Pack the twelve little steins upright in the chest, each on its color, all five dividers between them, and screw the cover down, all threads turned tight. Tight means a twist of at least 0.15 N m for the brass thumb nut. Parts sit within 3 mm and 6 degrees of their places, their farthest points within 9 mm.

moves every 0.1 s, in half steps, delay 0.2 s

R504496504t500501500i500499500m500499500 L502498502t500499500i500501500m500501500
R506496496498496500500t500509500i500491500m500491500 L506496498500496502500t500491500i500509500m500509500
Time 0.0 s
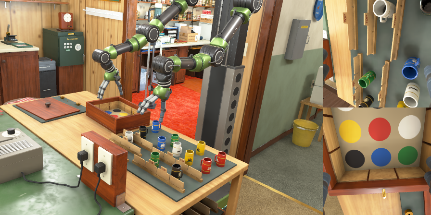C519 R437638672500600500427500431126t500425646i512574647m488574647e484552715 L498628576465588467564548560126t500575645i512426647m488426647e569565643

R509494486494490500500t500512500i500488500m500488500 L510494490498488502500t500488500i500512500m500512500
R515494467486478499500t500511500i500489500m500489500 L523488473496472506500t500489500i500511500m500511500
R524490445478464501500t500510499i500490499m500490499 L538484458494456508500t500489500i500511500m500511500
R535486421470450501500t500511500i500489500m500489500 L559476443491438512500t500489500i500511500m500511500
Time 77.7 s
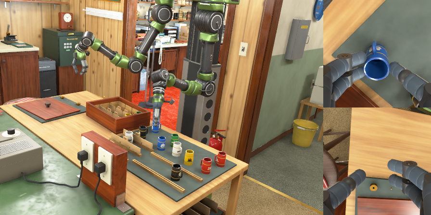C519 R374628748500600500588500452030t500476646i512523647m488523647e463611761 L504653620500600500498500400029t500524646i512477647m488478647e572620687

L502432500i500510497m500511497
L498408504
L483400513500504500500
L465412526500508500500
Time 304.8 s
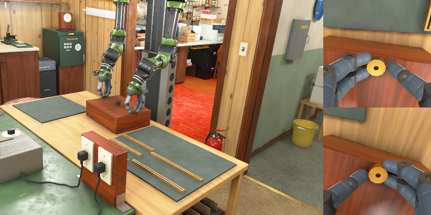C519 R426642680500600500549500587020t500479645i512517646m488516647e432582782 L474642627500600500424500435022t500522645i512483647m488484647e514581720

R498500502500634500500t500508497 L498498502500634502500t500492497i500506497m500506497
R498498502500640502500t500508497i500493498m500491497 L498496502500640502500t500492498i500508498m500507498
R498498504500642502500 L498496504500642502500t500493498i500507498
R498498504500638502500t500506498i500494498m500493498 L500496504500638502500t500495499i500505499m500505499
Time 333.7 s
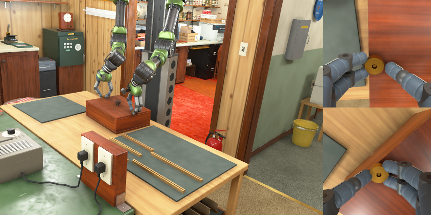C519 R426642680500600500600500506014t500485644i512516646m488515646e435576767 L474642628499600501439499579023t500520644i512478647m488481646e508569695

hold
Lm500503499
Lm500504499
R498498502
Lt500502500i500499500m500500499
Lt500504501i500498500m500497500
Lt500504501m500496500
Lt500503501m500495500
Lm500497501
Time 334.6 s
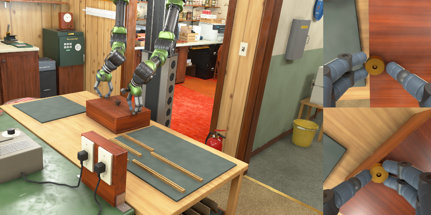C519 R426642680500600500600500506014t500485644i512516646m488515646e435576767 L474642627500600501439499579027t500523645i512477647m488480646e508569695

Lt500501500
Lt500501500
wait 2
R500498502498512500500t500521490i500482492m500480491 L500496502498484500500t500498500i500502500m500502500
R500498502498522500500t500522490i500481492 L498494500498464500500t500493498i500506498m500506498
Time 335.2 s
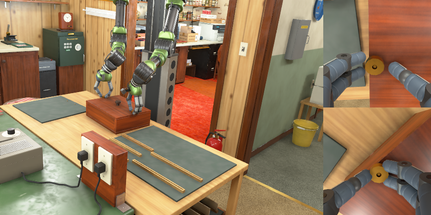C519 R426642680500600500600500506014t500485644i512516646m488515646e435576767 L474642627500600501439499579031t500525645i512476647m488477647e508569695

R500498502500530500500 L498494500500440500500t500498499i500502499m500502499
R498498502500530500500 L498494500500424500500t500493498i500506498m500506498
R498498502500522500500 L500496502500416500500t500500501i500500501m500501500
L500498502500412500500t500495499i500504499m500504499
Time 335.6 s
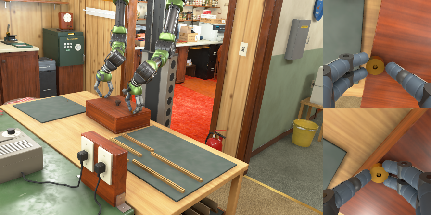C519 R426642680500600500600500492013t500485644i512516646m488515646e435575764 L473642627500600500417500556023t500520644i512480645m488480646e510572700

L500498502500412500500t500504501i500497501m500498501
L498500502498414500500t500503501i500502501m500501501
L498502502498426500500i500498501m500502501
L498504502498444502500t500502501m500504501
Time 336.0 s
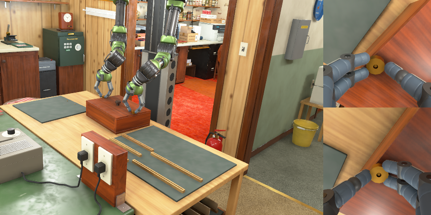C519 R426642680500600500599500488013t500485644i512515646m488515646e435574764 L474642627500600501400500505022t500521645i512481646m488481646e513577709

L500502502500466502500t500496499i500503499m500503499
L500500502t500485494i500512496m500511495
Lt500476489i500519493m500517492
L498498502498502500500t500478489i500519492m500518492
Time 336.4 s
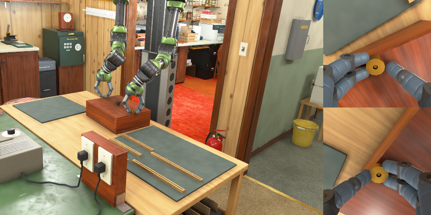C519 R426642680500600500599500488013t500485644i512515646m488515646e435574764 L474642627499600501402500479017t500517644i512483646m488484646e513579713

L498496502498512500500t500483493i500515495m500514495
L500496502498522500500t500487495i500513496m500512496
L500496502500534500500t500485494i500514495m500513495
L500496502500544500500t500482492i500516493m500515494
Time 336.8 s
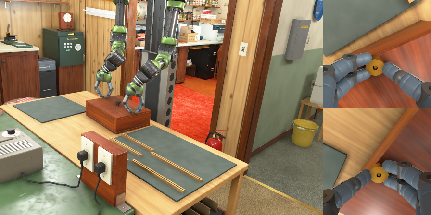C519 R426642680500600500599500488013t500485644i512515646m488515646e435574764 L473642627500600500401500485014t500516643i512484646m488485645e513579713

L498496502500544500500t500480490i500518492m500517493
L500496502500536500500t500478490i500520492
L500496502500524500500m500517493
Li500520491
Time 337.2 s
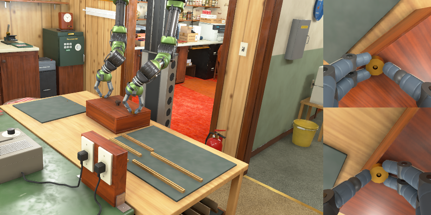C519 R426642680500600500599500488013t500485644i512515646m488515646e435574764 L473642627500600500400500508014t500516643i512484646m488485645e513577709

hold
hold
R500498502500514500500
R500498502500524500500
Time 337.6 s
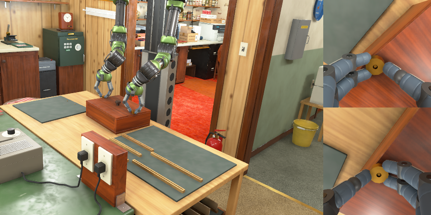C519 R426642680500600500599500488013t500485644i512515646m488515646e435574764 L473642627500600500401500513014t500516643i512484646m488486645e512577708

R498498502500530500500
R498498502500530500500
R498498502500522500500
hold
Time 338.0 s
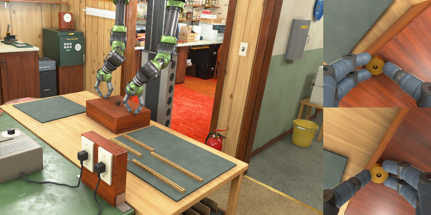C519 R426642680500600500596500474014t500484644i512515646m488515646e435573761 L473642627500600500401500513014t500516643i512484646m488486645e512577708

hold
hold
Rt500512496i500491497m500489496 Lt500489495i500511496m500508497
Rt500499500i500499500m500499500 Lt500499500i500501500m500501500
Rt500499500i500501500m500501500 Lt500501500i500499500m500499500
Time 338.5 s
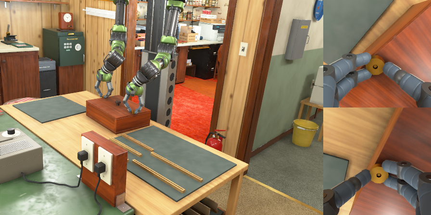C519 R426642680500600500595500470014t500484644i512515646m488515646e435572760 L473642627500600500401500513015t500516643i512483646m488486645e512577708

Rt500498500i500503500m500502500 Lt500502500i500498500m500497500
R498498500t500497500i500504500m500503500 Lt500503500i500497500m500496500
Rt500494500i500507500m500506500 Lt500506500i500494500m500492500
R498500502500502500500t500493500i500507500m500506500 L498498502t500507501m500492500
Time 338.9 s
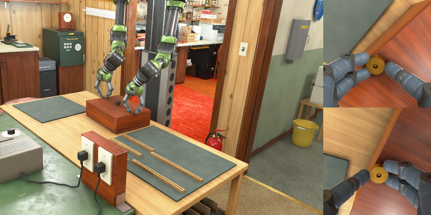C519 R426642680500600500595500469021t500481645i512519646m488518646e435572760 L474642627500600500401500514021t500519644i512480646m488482646e512577708

Lt500504501
R500498506i500503500 Lt500502501m500497501
hold
Rm500501500
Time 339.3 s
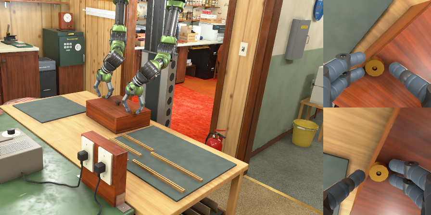C519 R425642680500600500595500468033t500474645i512525646m488524646e435572760 L473642627500600500401500514033t500525645i512475646m488475646e512577708

R500498502 L500496504
R500490502 L500488502
R500474502 L500474502
R496456508t500490500i500509500m500510500 L504456500t500509500i500491500m500492500
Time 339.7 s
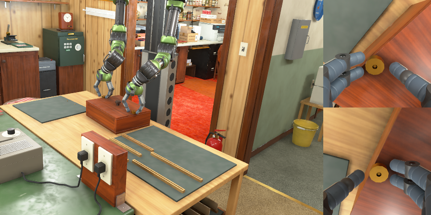C519 R426642680500600500595500468034t500474645i512525646m488525646e435572760 L473642627500600500401500514034t500526645i512475646m488475647e512577708

R491436514t500487500i500513500m500513500 L508436494t500513500i500487500m500487500
R477424527i500511500 L521424479t500512500
R460420546 L538418460
R452432554 L546428450
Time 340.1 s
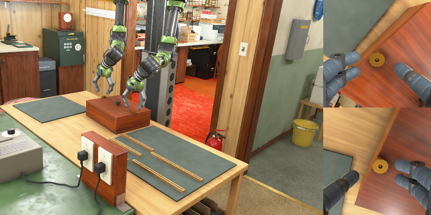C519 R424632682500600500595500468055t500463645i512536646m488535646e434574763 L475632625500600500401500514055t500536645i512465647m488465647e513576707

R458448548 L540446458
R471468531 L525466473
R485482517 L513482489
hold
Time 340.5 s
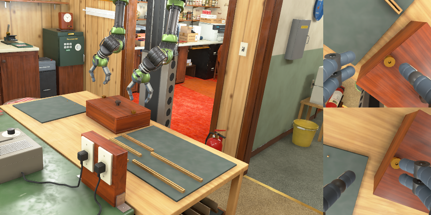C519 R417622690501600500595499468059t500461645i512538646m488537646e431578770 L482622617500600500401500514059t500539645i512463646m488462647e514573700

hold
hold
hold
R500500502
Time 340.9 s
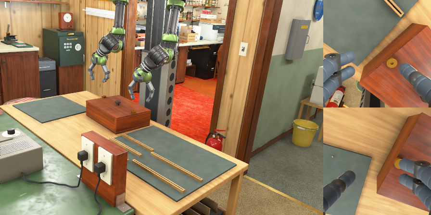C519 R416621690500600500595500468059t500461645i512538646m488537646e431578771 L482621617500600500401500514060t500539645i512463646m488462647e514573699

hold
hold
hold
hold
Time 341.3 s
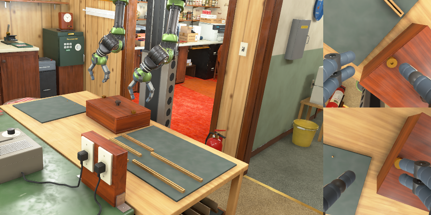C519 R416621690500600500595500468059t500461645i512538646m488537646e431578771 L482621617500600500401500514060t500539645i512463646m488462647e514573699

hold
hold
hold
hold
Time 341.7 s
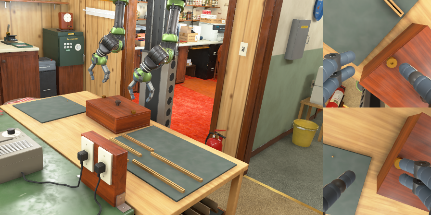C519 R416621690500600500595500468059t500461645i512538646m488537646e431578770 L482621617500600500401500514060t500539645i512463646m488462647e514573699

done
